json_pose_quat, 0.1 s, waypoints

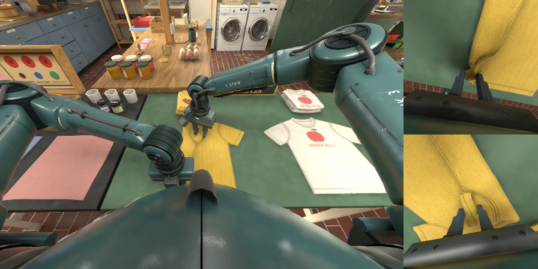R 475 6 24, 0 0 -100, 42 91 0, 30. L 264 75 30, 0 1 -100, 2 -100 -1, 27. Base. Head 0 50. Camera 106 0 456, 64 0 -77, 0 -100 0
{"right": {"position": [0.475, 0.006, 0.024], "rotation": [0.001, -0.217, -0.976, -0.002], "gripper": 0.030}, "left": {"position": [0.264, 0.075, 0.030], "rotation": [0.003, -1.000, -0.010, 0.000], "gripper": 0.027}, "base": [0.000, 0.000, 0.000], "head": [-0.001, 0.872]}

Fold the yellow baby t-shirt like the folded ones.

{"right": {"position": [0.475, 0.006, 0.025], "rotation": [0.002, -0.219, -0.976, -0.006], "gripper": 0.027}, "left": {"position": [0.264, 0.076, 0.031], "rotation": [0.002, -1.000, -0.008, 0.000], "gripper": 0.026}, "head": [0.005, 0.864]}
